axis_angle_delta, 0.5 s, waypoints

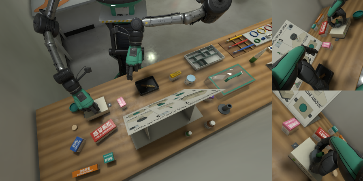R 523 -167 874, -1 -2 -100, 77 64 -2, 51, tips 15 14 124, 23 79 126, 6 80 126, -10 39 65, -21 38 58. L 350 53 968, -1 1 -100, -98 19 2, 96, tips 15 13 123, 24 -106 124, 7 -106 125, -10 -40 66, -22 -39 59. Base. Camera 764 99 1517, -46 -4 -89, 0 100 -4

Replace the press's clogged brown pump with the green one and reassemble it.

right position: 0.2 0.1 0.2; rotation: 0.01 0.01 1.00 55.5; gripper: 5.0; thumb: 0.0 0.0 0.0; index: 0.1 0.0 0.0; middle: 0.0 0.0 0.0; ring: 0.0 0.0 0.1; little: 0.0 0.1 0.1
left position: 0.0 0.0 0.0; thumb: 0.0 0.0 0.0; index: 0.0 0.0 0.0; middle: 0.0 0.1 0.0; ring: 0.0 -0.1 -0.1; little: 0.0 0.0 0.0
base: 0.0 0.0 0.0
